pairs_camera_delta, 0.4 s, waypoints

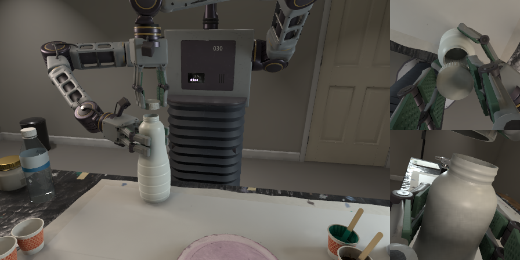R -106 27 647, 88 28 -38, -46 30 -84, 70. L -114 -80 637, 0 95 32, -90 14 -42, 43. Camera 415, 1 -95 -33

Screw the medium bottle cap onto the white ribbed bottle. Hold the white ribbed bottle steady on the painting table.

R: position x=+0 y=+1 z=+0 rotation rx=+0.1 ry=-0.1 rz=+0.4 grip=-14 | L: position x=-18 y=+1 z=+8 rotation rx=+0.3 ry=-2.9 rz=-0.4 grip=-12
